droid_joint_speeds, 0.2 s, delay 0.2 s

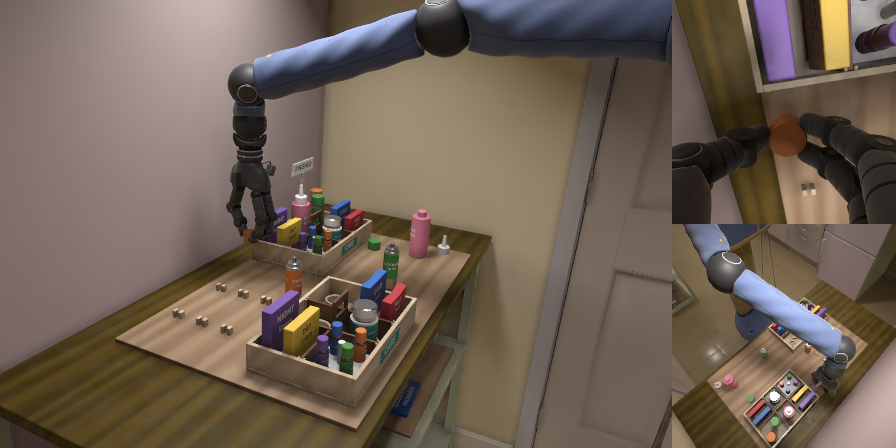R joints 91 21 -122 46 -67 21 -47, 1023 -328 107, 1 -1 -100, -97 23 -1, 23, tips 0 -22 175, 15 23 178, -15 23 177. Torso joints 856. Base. Camera 330 689 568, 39 -86 -34, -90 -43 5

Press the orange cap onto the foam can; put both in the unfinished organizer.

[0.15, 0.30, 0.21, 0.88, -0.07, -0.36, 0.47, 0.95, 0.000, 0.000, 0.000, 0.000, 0.000, 0.000, 0.000, 0.000, 0.000, -0.002, 0.000, 0.000, 0.00]
